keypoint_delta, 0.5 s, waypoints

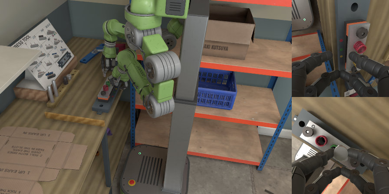R -197 815 1293, -15 99 -6, -42 -1 91, 19, tips 18 -16 146, 18 19 147, -18 6 146, -18 -5 146. L -127 836 1186, -23 88 42, -92 -34 21, 26, tips 18 21 147, 18 -21 147, -18 -6 146, -18 5 146. Base. Camera 985, 2 62 79, 100 -3 0

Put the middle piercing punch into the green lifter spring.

R518524488495500512507501486t500512495i500483493m500486493r500514493 L500500500495499501503502500t500500500i500500500m500511495r500489495
